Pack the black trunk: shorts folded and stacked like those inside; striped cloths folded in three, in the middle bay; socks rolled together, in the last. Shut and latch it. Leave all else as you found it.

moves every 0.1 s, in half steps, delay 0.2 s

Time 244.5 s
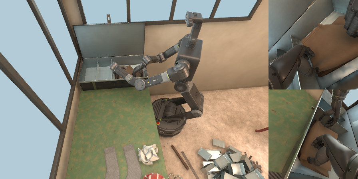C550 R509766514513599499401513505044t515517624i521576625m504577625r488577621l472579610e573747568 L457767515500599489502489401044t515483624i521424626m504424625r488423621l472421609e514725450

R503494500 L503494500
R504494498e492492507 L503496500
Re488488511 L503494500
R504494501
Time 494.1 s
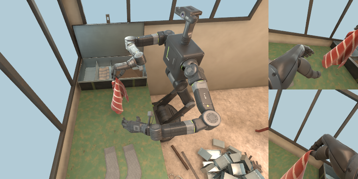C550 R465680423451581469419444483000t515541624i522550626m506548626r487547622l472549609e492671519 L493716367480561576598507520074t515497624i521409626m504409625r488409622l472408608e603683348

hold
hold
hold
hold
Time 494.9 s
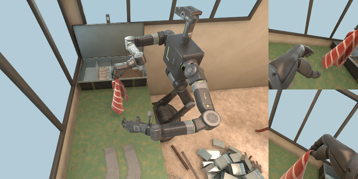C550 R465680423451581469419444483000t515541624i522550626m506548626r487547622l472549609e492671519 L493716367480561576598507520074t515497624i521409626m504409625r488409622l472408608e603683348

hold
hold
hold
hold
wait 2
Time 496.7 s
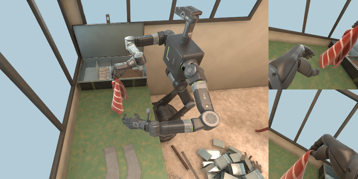C550 R465680423451581469419444483000t515541624i522550626m506548626r487547622l472549609e492671519 L492720376481559578598506520050t515485624i521421626m504419625r488419622l473418609e603685348

L494520562t501486498i500510499m500506499
L495518560506500499500t500497500i500502500m500501500
L494518562506502499500t499505500i500497500
L494518562507502498500
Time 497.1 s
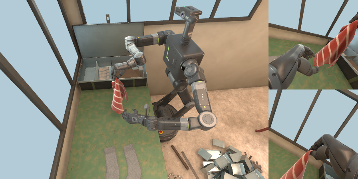C550 R465680423451581469419444483000t515541624i522550626m506548626r487547622l472549609e492671519 L491724388482556581598504520036t516476624i521427625m504423625r488422622l473419609e600687348

L494518562i500498500
L495518560506500499500
L494518559506500499500
L496514550504500498500
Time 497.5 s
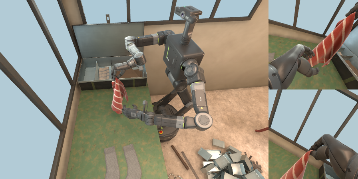C550 R465680423451581469419444483000t515541624i522550626m506548626r487547622l472549609e492671519 L489728400483553583598502519047t515484624i521422625m504422625r488422622l473419609e597691349

L497510536504500498500
L499504520
hold
L502496504
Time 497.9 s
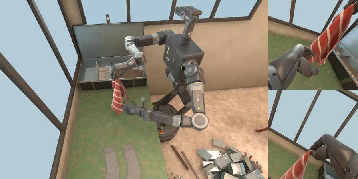C550 R465680423451581469419444483000t515541624i522550626m506548626r487547622l472549609e492671519 L488731409484550585598500519047t515484624i521422625m504422625r488422622l473419609e594694351

hold
hold
hold
hold
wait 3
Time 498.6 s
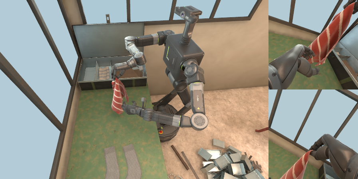C550 R465680423451581469419444483000t515541624i522550626m506548626r487547622l472549609e492671519 L488731409484550585598500519047t515484624i521422625m504422625r488422622l473419609e594695351

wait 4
L501500508
L499504517
L497510526500496500500
L496514530
L497516533499494502500
L495516535499494502500
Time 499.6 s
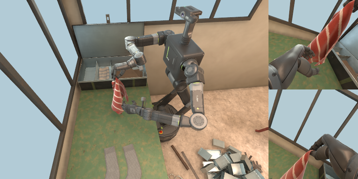C550 R465680423451581469419444483000t515541624i522550626m506548626r487547622l472549609e492671519 L488733412483550585598500520047t515484624i521422625m504422625r488422622l473419609e592695351

L495516535500494500500
L495516532
L498512529498496499500
L498508522
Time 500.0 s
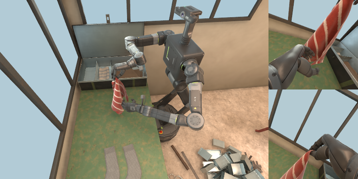C550 R465680423451581469419444483000t515541624i522550626m506548626r487547622l472549609e492671519 L486737418479550584597500524047t515484624i521422625m504422625r488422622l473419609e589695351

L500500513
L502500507
hold
hold
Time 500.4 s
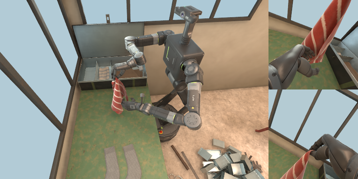C550 R465680423451581469419444483000t515541624i522550626m506548626r487547622l472549609e492671519 L486739422478550584597500525047t515484624i521422625m504422625r488422622l473419609e586695352

hold
hold
hold
hold
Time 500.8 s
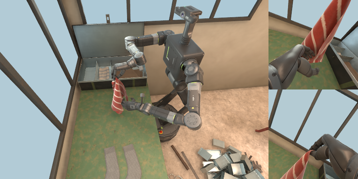C550 R465680423451581469419444483000t515541624i522550626m506548626r487547622l472549609e492671519 L486739422478550584597500525047t515484624i521422625m504422625r488422622l473419609e586695352

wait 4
Lt500497500i500503500m500503500r500503500l500502500
Lt500495500i500505500m500505500r500505500l500504500
Lt500495500i500505500m500505500r500505500l500504500
Lt500496500i500505500m500505500r500505500l500504500
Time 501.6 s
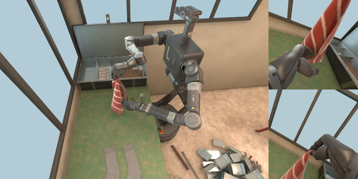C550 R465680423451581469419444483000t515541624i522550626m506548626r487547622l472549609e492671519 L486739422478550584597500525046t515484624i521423625m504423625r488422622l473420609e586695352

Lt500496500i500505500m500505500r500505500l500504500
Li500505500m500505500r500505500l500504500
Lt500496500i500505500m500505500r500505500l500504500
Lt500496500i500505500m500505500r500505500l500505500
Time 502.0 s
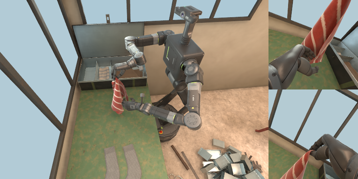C550 R465680423451581469419444483000t515541624i522550626m506548626r487547622l472549609e492671519 L486739422478550584597500525034t515478624i521430625m504429625r488429622l473425609e586695352

Lt500496500i500505500m500505500r500505500l500505500
Lt500496500i500506500m500505500r500505500l500505500
Lt500496500i500506500m500505500r500505500l500505500
Lt500496500i500506500m500505500r500505500l500505500
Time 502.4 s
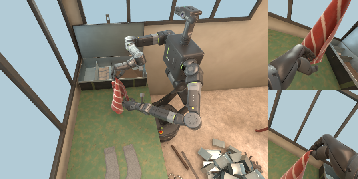C550 R465680423451581469419444483000t515541624i522550626m506548626r487547622l472549609e492671519 L486739422478550584597500525023t515474624i521436626m504436625r488436622l473431609e586695352

Lt500496500i500506500m500505500r500506500l500505500
Lt500495500i500506500m500505500r500506500l500505500
Lt500495500i500506500m500506500r500506500l500505500
Lt500495500i500507499m500506500r500506500l500506500
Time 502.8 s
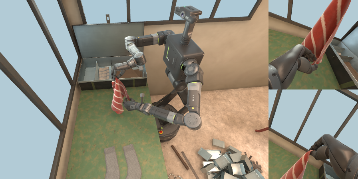C550 R465680423451581469419444483000t515541624i522550626m506548626r487547622l472549609e492671519 L486739422478550584597500525011t515469624i521444626m504442626r488442622l473438609e586695352

Lt500495500i500506498m500506500r500506500l500506500
Lt500495500m500506500r500505500l500506500
Lt500494500l500506500
Lt500492499
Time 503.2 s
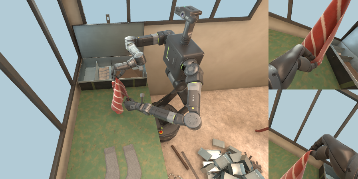C550 R465680423451581469419444483000t515541624i522550626m506548626r487547622l472549609e492671519 L486739422478550584597500525000t515464625i521450625m504450626r487450622l473445610e586695352

Lt500494499i500501500m500502499
Lt502481493i499509497m501506497
Lt504468484i498517492m501510494
Lt506459477i497523489m502512493
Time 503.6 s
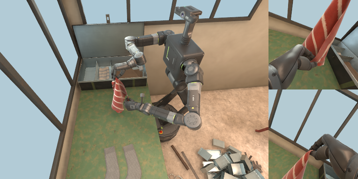C550 R465680423451581469419444483000t515541624i522550626m506548626r487547622l472549609e492671519 L486739422478550584597500525000t515462626i522449626m503452627r488453622l473451610e586695352

hold
hold
hold
Lt506464479i497524488
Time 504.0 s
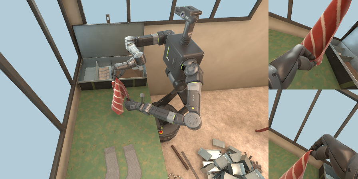C550 R465680423451581469419444483000t515541624i522550626m506548626r487547622l472549609e492671519 L486739422478550584597500525000t514457624i521448626m502454625r488453622l473451610e586695352

hold
hold
hold
hold
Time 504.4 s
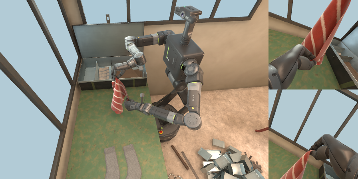C550 R465680423451581469419444483000t515541624i522550626m506548626r487547622l472549609e492671519 L486739422478550584597500525000t515455623i522448626m502454626r488453622l473451610e586695352

hold
hold
hold
hold
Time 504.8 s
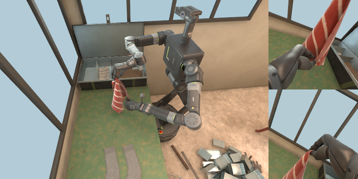C550 R465680423451581469419444483000t515541624i522550626m506548626r487547622l472549609e492671519 L486739422478550584597500525000t515454623i522448626m502454626r488453622l473451610e586695352

hold
R502496517500498500500 L505490491493502502500
R502496532500498497500 L509482476488502503500
R505500552501498496500e492500545 L514468457479504504500
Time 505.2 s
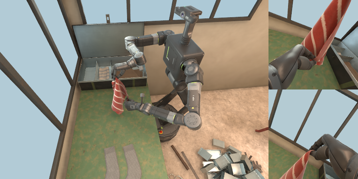C550 R465680423451581469419444483000t515541624i522550626m506548626r487547622l472549609e492671519 L486739422478550584597500525000t515454623i522448626m502454626r488453622l473451610e586695352

R509504566501498493500e492504558 L517458447472506506500
R512508568501496493500e494506562 L516448444469508506500
R516514564502496491500 L515444448469508506500
R519518556503496492500 L513440452469508506500
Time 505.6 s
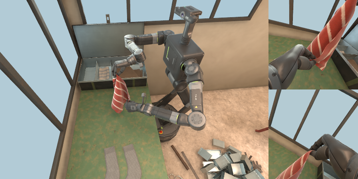C550 R466680432454583468417447482000t515541624i522550626m506548626r487547622l472549609e490671528 L488734413479560577597506522000t515454623i522448626m502454626r488453622l473451610e590688349

R523520549503498492500 L511440457469506506500
R526520541503498492500 L511440463468506508500
R528520532501496493500 L512440469470504509500
R531520525501496493500 L514440473471500510500
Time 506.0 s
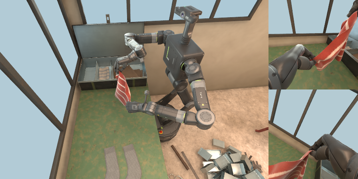C550 R470684443459585468415451479000t515541624i522550626m506548626r487547622l472549609e490674539 L490723402479575563598514515000t515454623i522447626m502454626r488453622l473451610e596680347

R535524523503498492500 L513438477470498512500
R538524520503498492500e501506508 L512440482470496512500
R540524517503498492500 L511440486470496512500
R541522512501498493500 L512442492470498512500
